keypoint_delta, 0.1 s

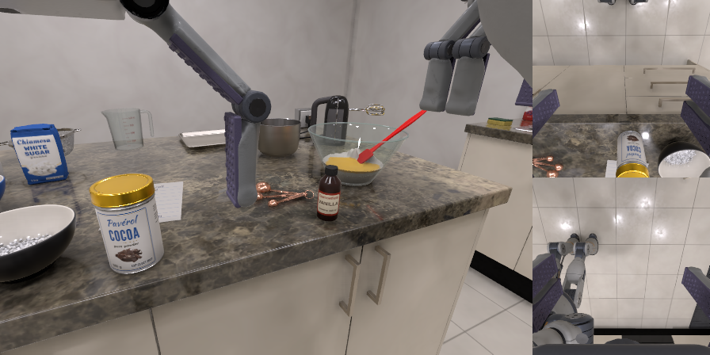R 224 34 273, 0 100 0, 92 0 39, 120. L -75 67 109, 0 100 0, -92 0 -39, 120. Camera 274, 0 37 93, 100 0 0

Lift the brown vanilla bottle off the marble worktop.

R501507503534500520458500496 L500500500532500528467500472
